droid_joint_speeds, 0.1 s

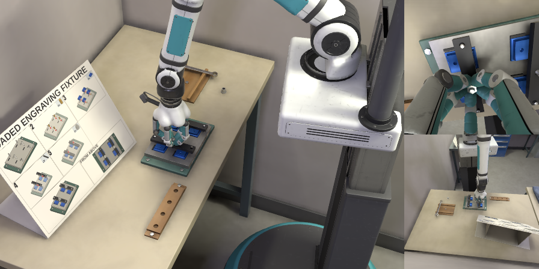R joints -4 48 120 0 13 170, 471 28 62, -1 0 -100, -97 -23 1, 9, tips 0 -12 145, 12 -5 145, 9 10 145, -9 9 145, -11 -5 145. Torso joints 874. Base. Camera 157 1304 1364, 13 -70 -70, -98 -18 1

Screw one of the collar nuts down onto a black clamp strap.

[0.01, -0.02, 0.01, -0.04, 0.01, -0.36, 0.95, 0.000, -0.019, 0.010, 0.025, -0.020, 0.014, 0.035, 0.015, 0.015, -0.015, 0.030, 0.015, -0.030, -0.009, 0.015, 0.000, 0.000, 0.000, 0.00]
